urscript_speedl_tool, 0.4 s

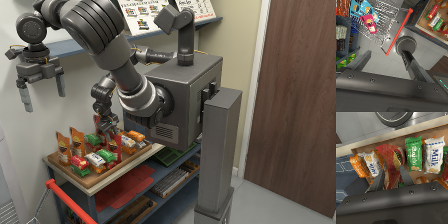R -299 810 1316, 13 98 16, -62 20 -76, 41. L -362 348 772, 0 100 0, 47 0 88, 110. Base. Camera 1822, 0 45 89, 100 0 0

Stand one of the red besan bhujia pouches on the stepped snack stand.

speedl(in_tool([0.000, 0.000, 0.000, 0.00, 0.00, 0.00]), a=5) # right
rq_move(255) # right
speedl(in_tool([0.000, 0.000, 0.000, 0.00, 0.00, 0.00]), a=5) # left
rq_move(0) # left
set_base([0.000, 0.000, 0.000])
